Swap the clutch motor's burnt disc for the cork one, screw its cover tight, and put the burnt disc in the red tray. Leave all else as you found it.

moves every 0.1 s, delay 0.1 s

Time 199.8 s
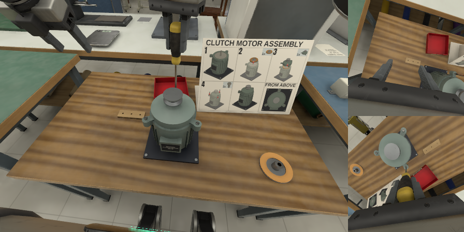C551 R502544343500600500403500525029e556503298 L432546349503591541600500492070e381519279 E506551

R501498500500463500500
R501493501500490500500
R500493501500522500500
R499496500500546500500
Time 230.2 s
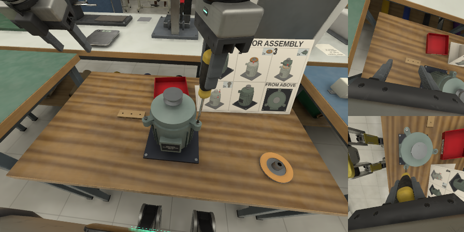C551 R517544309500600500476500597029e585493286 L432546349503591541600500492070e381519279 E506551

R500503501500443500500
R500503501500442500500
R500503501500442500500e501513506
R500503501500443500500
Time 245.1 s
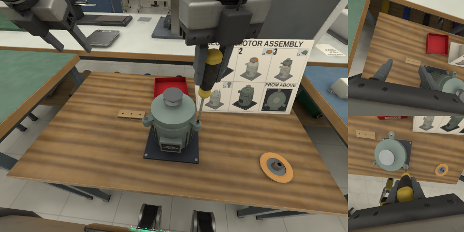C551 R517544309500600500594500533029e582483279 L432546349503591541600500492070e381519279 E506551

R501503500500441500500
R501503501500441500500
R501503501500440500500
R501503501500440500500e503515508
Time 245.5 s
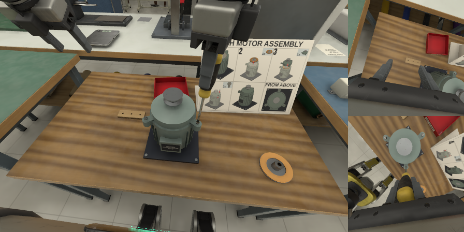C551 R517544309500600500536500593029e585490284 L432546349503591541600500492070e381519279 E506551

R500503501500440500500
R500503501500440500500
R500503501500441500500
R500503501500441500500e501514507
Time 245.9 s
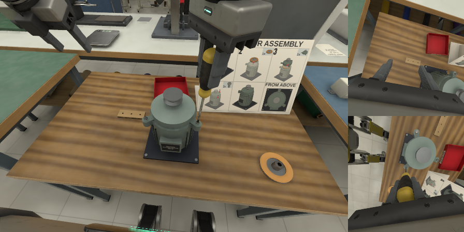C551 R517543309500600500442500582029e585498288 L432546349503591541600500492070e381519279 E506551

R500503501500440500500
R500503501500440500500
R500503501500440500500e500514506
R500502501500444500500
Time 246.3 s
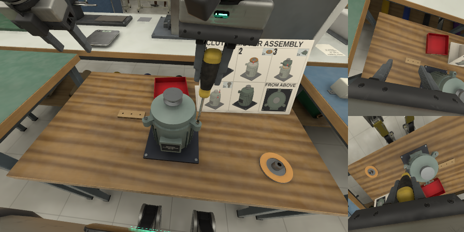C551 R517544309500600500400500508029e585503291 L432546349503591541600500492070e381519279 E506551

R500498500500464500500e500503501
R500493500500490500500e500490496
R500493500500522500500e501481491
R500496500500546500500e501482491
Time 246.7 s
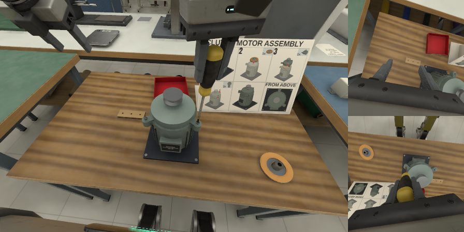C551 R517542309500600500400500492029e585500290 L432546349503591541600500492070e381519279 E506551

R501499501500556500500e501485492
R501500500500558500500
R500500499500559500500
R500500500501559500500e499485491
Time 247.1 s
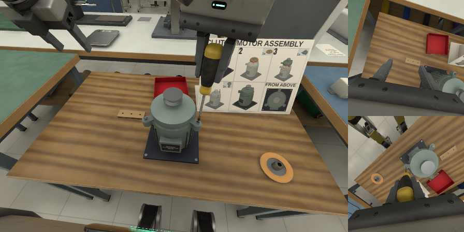C551 R517542309500600500421500561029e585496287 L432546349503591541600500492070e381519279 E506551

R500499500500558500500
R500499500500558500500
R500500500500559500500
R500500500501559500500
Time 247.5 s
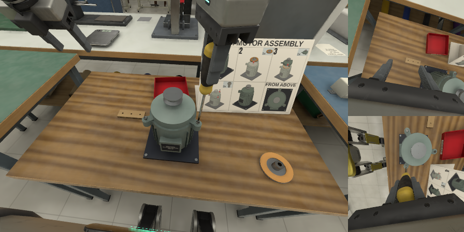C551 R517541309500600500496500600029e584490284 L432546349503591541600500492070e381519279 E506551

R500500499501558500500
R499500499500558500500
R499499500500559500500
R500499500500559500500e493482487
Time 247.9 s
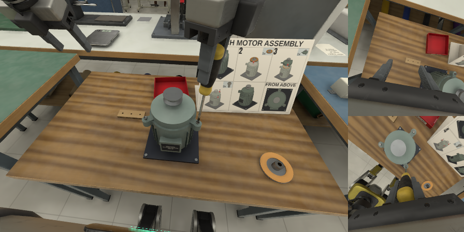C551 R517541309500600500581500559029e582482279 L432546349503591541600500492070e381518279 E506551

R500500500500559500500
R500500500500558500500
R500499500500558500500
R500499500500559500500e488481484
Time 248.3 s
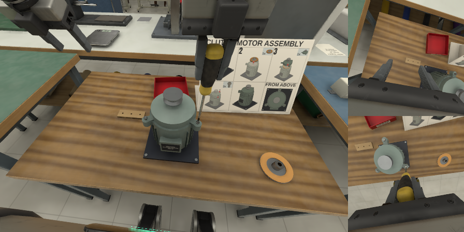C551 R517541309500600500599500487029e580477275 L432546349503591541600500492070e381518279 E506551

R500500500500559500500
R500500500500558500500
R500500500500558500500e487488488
R500500500500555499500e493494494
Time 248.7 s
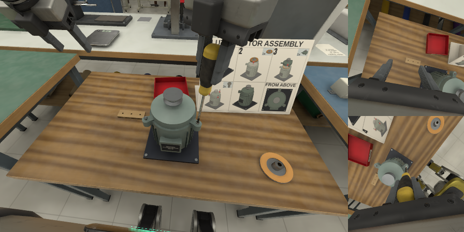C551 R517542309500600500544500410029e573468267 L432546349503591541600500492070e381519279 E506551

R500504500500535500500
R500509500
R500507500
hold
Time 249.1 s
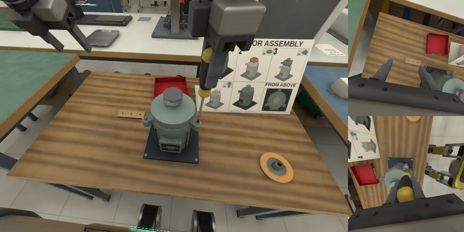C551 R517543309500600500514500401029e572468267 L432546349503591541600500492070e381519279 E506551

hold
R500503500500476500500
R500503500500451500500
R501503500499441500500
R501503500499441500500
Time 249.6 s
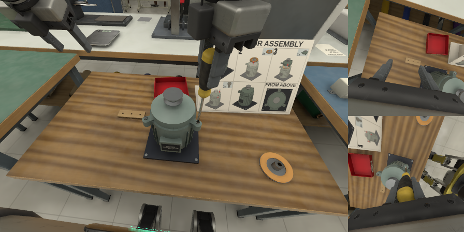C551 R517543309500600501547500411029e575471270 L432546349503591541600500492070e381519279 E506551

R501503500500441500500
R501503500500440500500
R501503501500440500500e509518513
R501503501499440500500
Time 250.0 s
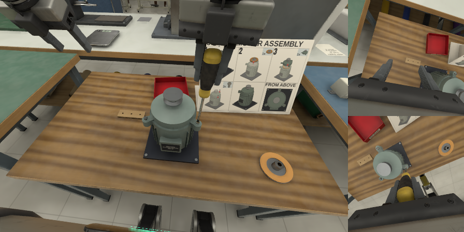C551 R517543309500600500598500478029e581479277 L432546349503591541600500492070e381519279 E506551

R501503501500440500500
R501503500500440500500
R501503500500440500500e505516510
R500503501500440500500
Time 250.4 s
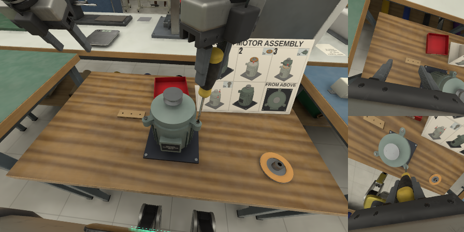C551 R517543309500600500579500561029e584486282 L432546349503591541600500492070e381519279 E506551

R500503501500440500500
R501503501500441500500
R501503501500441500500e503515508
R501503501500440500500
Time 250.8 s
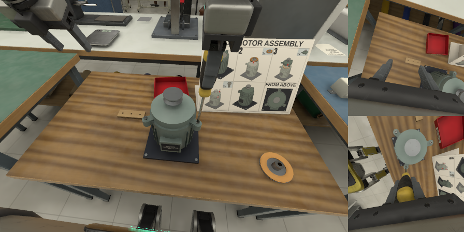C551 R517543309500600500505500600029e585493286 L432546349503591541600500492070e381518279 E506551

R500503501500440500500
R500503501500440500500e500515508
R500503501500440500500
R500503501500440500500
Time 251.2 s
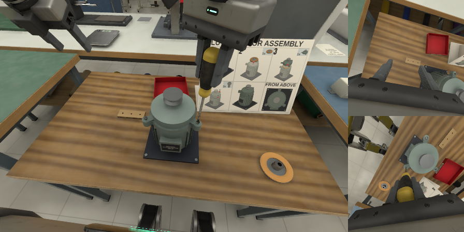C551 R517543309500600500419500559029e585500289 L432546349503591541600500492070e381519279 E506551

R500503501500440500500e500514506
R500502501499444500500
R500498501500465500500e500502501
R500493500500490500500e501490496
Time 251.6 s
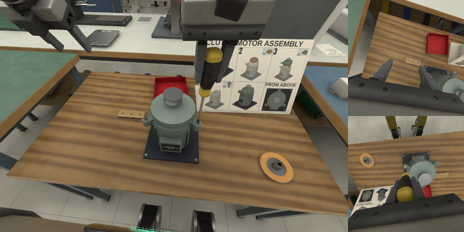C551 R517543309500600500401500489029e585504291 L432546349503591541600500492070e381519279 E506551

R500493500500521500500e501482492
R500497500500546500500e501482491
R501499500500557500500
R501499500500558500500
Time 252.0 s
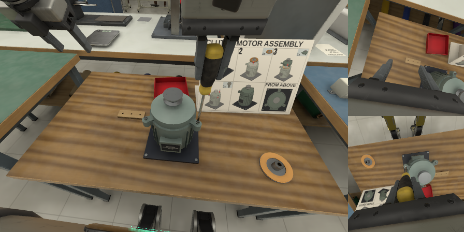C551 R517541309500600500403500523029e585497288 L432546349503591541600500492070e381519279 E506551

R500500500500558500500e500485492
R500500500501559500500
R500499499501559500500
R500500500500558501500
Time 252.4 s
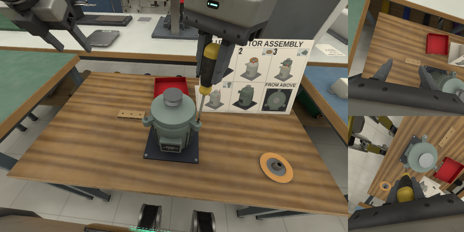C551 R517542309500600500445500584029e585492285 L432546349503591541600500492070e381519279 E506551

R500500500500558501500
R500499500500559500500
R500499499500559500500
R499500500500559500500
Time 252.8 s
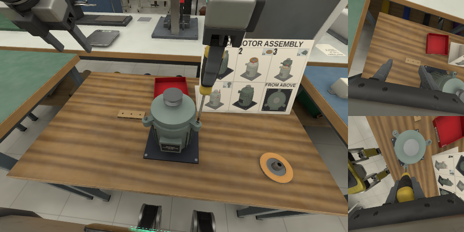C551 R517542309500600500529500596029e584487282 L432546349503591541600500492070e381519279 E506551

R499500500500558500500e493483488
R500500500500558500500
R500499500500559500500
R500500500500559500500e490482486
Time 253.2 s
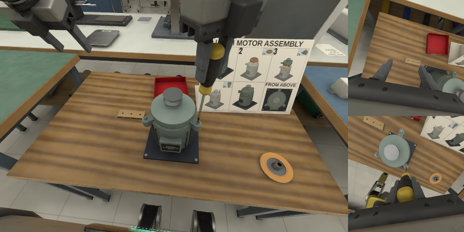C551 R517541309500600500592500539029e582480277 L432546349503591541600500492070e381519279 E506551

R500500500500559500500
R500499500500558500500
R500499500500558500500
R500500500500559500500
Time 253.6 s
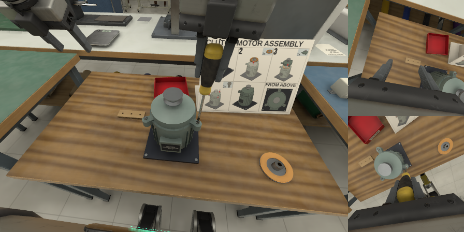C551 R517541309500600500584500445029e576471270 L432546349503591541600500492070e381519279 E506551

R500500500500559500500e488489489
R500500500500554500500e493494494
R500505500500534500500
R500509500
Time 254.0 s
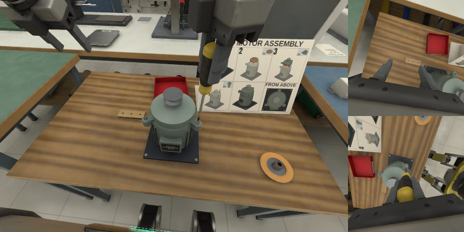C551 R517541309500600500525500403029e573468267 L432546349503591541600500492070e381519279 E506551

R500506500500502500500
hold
hold
R500503500500475500500
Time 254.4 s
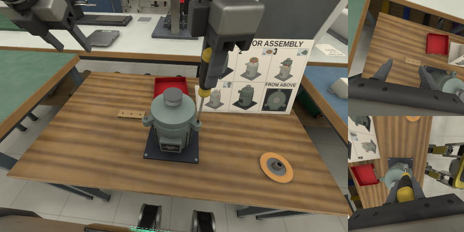C551 R517543309500600500513500401029e572468267 L432546349503591541600500492070e381519279 E506551

R500503500500451500500
R501503500499441500500
R501503501499440500500
R501503500500439500500
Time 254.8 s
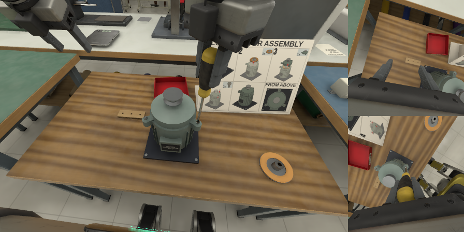C551 R517543309500600500572500431029e578475273 L432546349503591541600500492070e381519279 E506551

R501503500500439500500e511517514
R501503500500439500500
R501503501500440500500
R501503501500440500500
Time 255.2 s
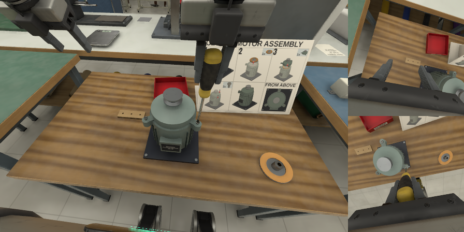C551 R517543309500600500599500512029e583482279 L432546349503591541600500492070e381519279 E506551

R501503501500440500500e506517511
R501503501500439500500
R500503501500439500500
R500503501500440500500
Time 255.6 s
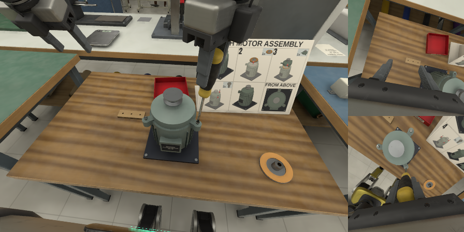C551 R517543309500600500554500584029e585489284 L432546349503591541600500492070e381519279 E506551

R501503501500440500500e503516508
R501503501500439500500
R500503501500439500500
R500503501500440500500e501515508
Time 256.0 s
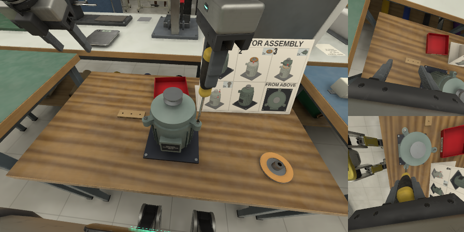C551 R517543309500600500469500595029e585496287 L432546349503591541600500492070e381518279 E506551

R500503501500440500500
R500503501500440500500
R500503501500440500500
R500503501499439500500e500513506
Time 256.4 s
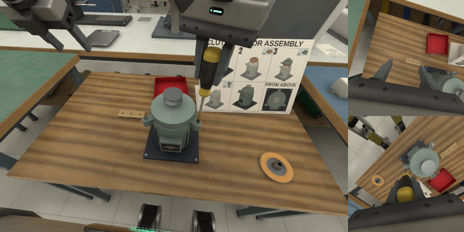C551 R517543309500600500407500537029e585502290 L432546349503591541600500492070e381518279 E506551

R500503501499443500500
R500503500500464500500
R500503500500486500500
hold
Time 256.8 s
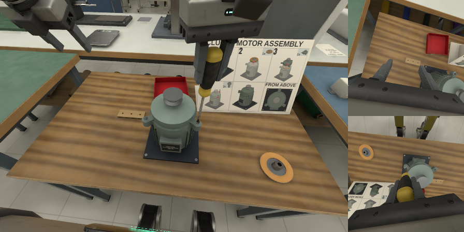C551 R517543309500600500403500476029e585504292 L432546349503591541600500492070e381519279 E506551

hold
R502489500e501487494
R504476501e502477489 L502500499500500500506
R515470501502500500500e511478484 L511500494
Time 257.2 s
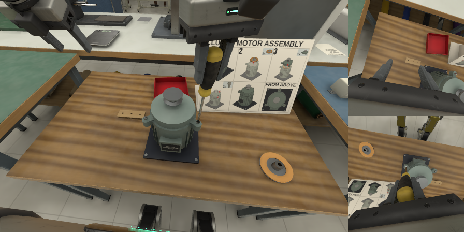C551 R517542309501600500404501473029e585502291 L432546349503591541600500492070e381519279 E506551

R528473502504500500500e522482479 L522501489499501500500
R539476503506500500500e530488475 L534502484
R543478504507500500500e532490471 L542503480498501500500
R544479504507500500500e531491469 L546503479498502500500
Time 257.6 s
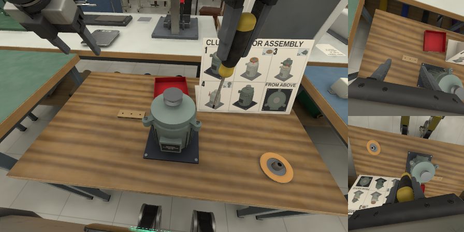C551 R528530310500600506404502474029e593495282 L441546344503592540600500491076e383517282 E506551

R544478503506500500500e528496471 L546503478498502500500
R544478503506500499500e525498471 L546503477498502500500
R545478504507500499500e523498470 L546503478498502500500
R544478504507500499500e521501473 L546503478498502500500
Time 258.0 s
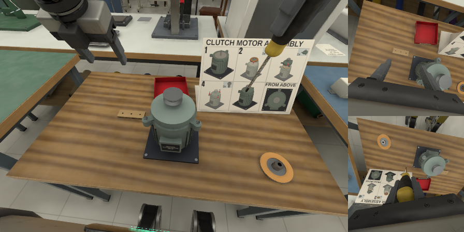C551 R547520311500599515404504474029e605492269 L460548335504593538599500489076e392513291 E506551

R544479504507500500500e519506477 L546503478498502500500
R541480503506500500500e516507480 L546503478499502500500
R537482503505500499500 L546503478499502500500
R527486502504501499500 L546504478498502500500
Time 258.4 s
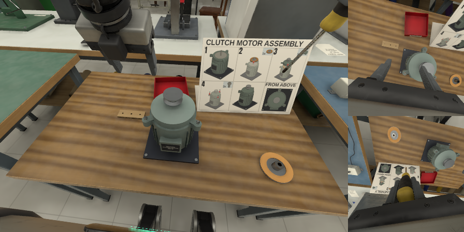C551 R567511312500597526404507474029e614495257 L483549324505593535599501486076e411506304 E506551

R517491501503501500500 L543506480498502500500
R508496501502500500500 L530514490
L516521500
R499500501 L505515503
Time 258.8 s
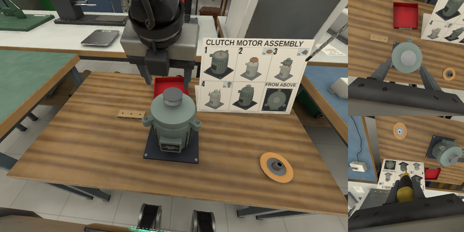C551 R574507313501595530404509475029e616496255 L498553317505594534599501484076e425506309 E506551

L501505501
hold
hold
L500509504
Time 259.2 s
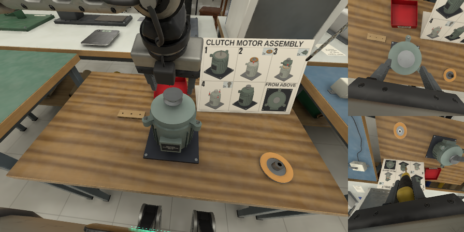C551 R574507313501596530404509475029e616496255 L499556318505594533599500484076e425507310 E506551

L501518507
L501522508
L501521508
L501517507
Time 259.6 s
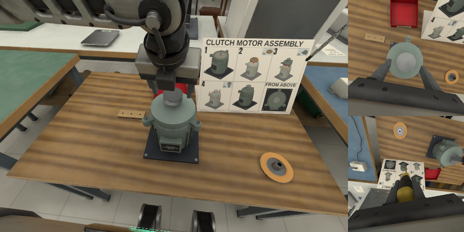C551 R574507313501596530404509475029e616496255 L500563320505594533599500484076e425512311 E506551

L501514505
L500510503
L500507502
hold
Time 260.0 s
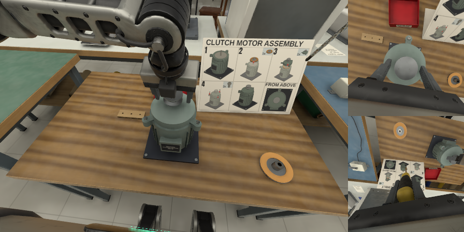C551 R574507313501596530404509475029e616496255 L500568322505594533599500484076e425514312 E506551

hold
L500500500500500500460
L500500500500500500460
L500500500499500500460
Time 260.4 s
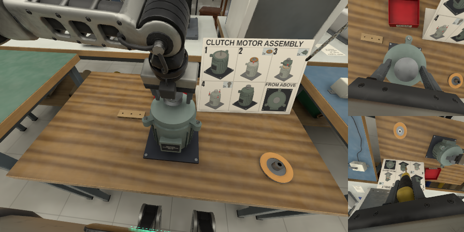C551 R574507313501596530404509475029e616496255 L500569323505594533599500484074e425515312 E506551

L500500500499500500490
L500499500500500500490
L500497500500500500490
L500495500
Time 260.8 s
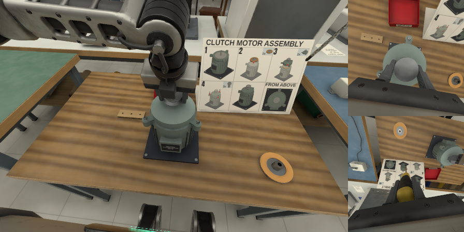C551 R574507313501596530404509475029e616496255 L500569323505594533599500484054e425515312 E506551

L500492500
R500499499 L500490500
hold
L500496499
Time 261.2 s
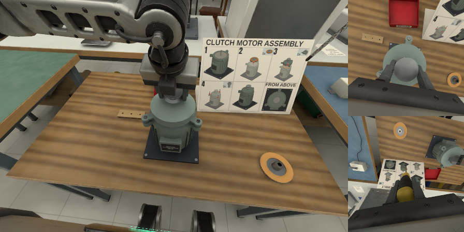C551 R574507313501596530404509475029e616496255 L500567323505594533599500484054e425513311 E506551

hold
hold
L500498500
L500491500
L500475500
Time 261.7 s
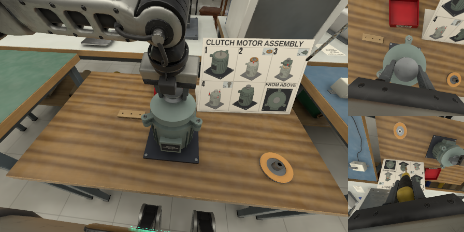C551 R574507313501596530404509475029e616496255 L500566323505594533599500484054e425513311 E506551

L496463500e495480493
L486461501e486480490
L472469504e473489487
L457485506e459502483
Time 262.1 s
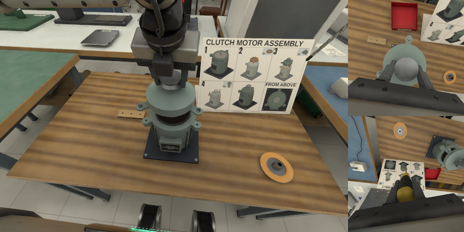C551 R574507313501596530404509475029e616496255 L496552323505594533599500483054e419506307 E506551

L448498507e450510478
L445502507e450514474
L445502507e454514470
L446502508e456514466
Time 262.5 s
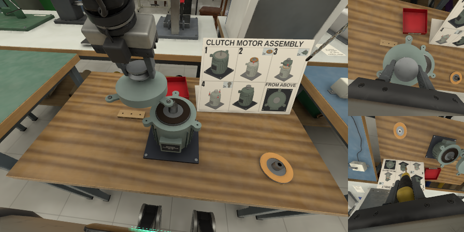C551 R574507313501596530404509475029e616496255 L477551326506594533599500483054e403510300 E506551

L446502508
L446502507
L446502507
L446504508
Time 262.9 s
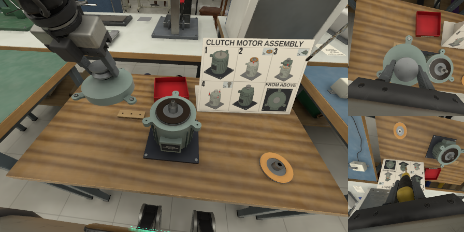C551 R574507313501596530404509475029e616496255 L450552330505594533599500483054e382519281 E506551

L447509507
L450518506
L457528506
L468539505
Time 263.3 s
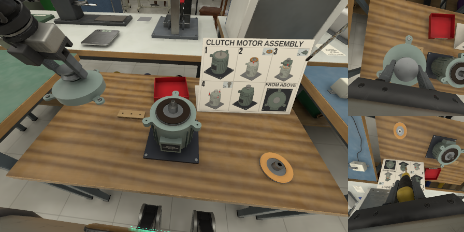C551 R574507313501596530404509475029e616496255 L428559333505594533599500483054e374525265 E506551

L479547503
L490551500
L497553499
L500553499
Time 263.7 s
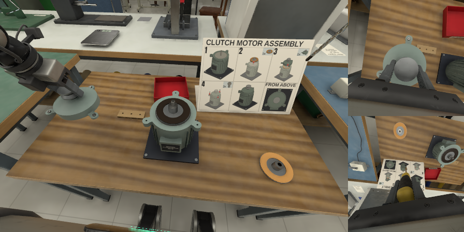C551 R574507313501596530404509475029e616496255 L420577335505594533599500484054e373528260 E506551

L501551500
L502547500
L502540499
L503531499e502503509
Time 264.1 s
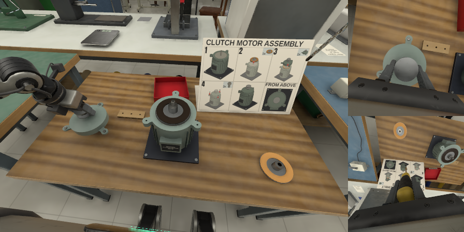C551 R574507313501596530404509475029e616496255 L419600335505594533599501484054e373531262 E506551

L502521500e502501508
L502511500e502500506
L501504499
L501500500
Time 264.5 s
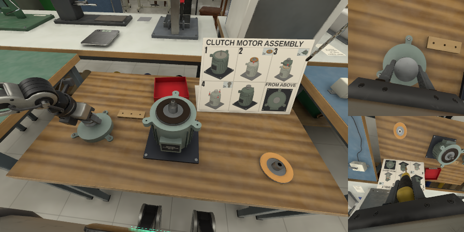C551 R574507313501596529404509475029e616496255 L420611335505594533599501484054e374532265 E506551

L500501500500500500522
hold
hold
hold
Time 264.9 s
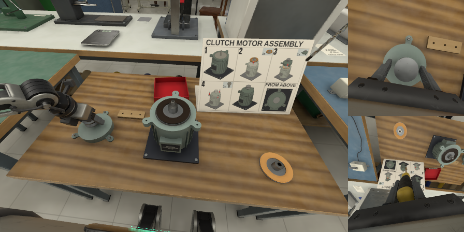C551 R574507313501596530404509475029e616496255 L420611335505594533599500484076e374533265 E506551

hold
hold
L500485496
L499469494500500500474
L501460494
